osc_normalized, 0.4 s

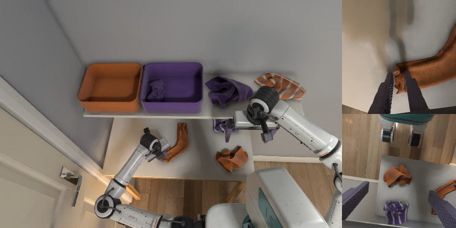R 372 13 1115, 0 0 -100, 0 100 0, 128. L 412 365 776, 9 -12 -99, 57 -80 15, 24. Base. Camera -3 202 1923, 51 11 -86, 6 -99 -8

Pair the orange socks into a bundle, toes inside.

[0.000, 0.000, 0.000, 0.000, 0.000, 0.000, -1.00, 0.001, 0.000, 0.003, 0.003, 0.003, -0.002, 0.71, 0.000, 0.000, 0.000]
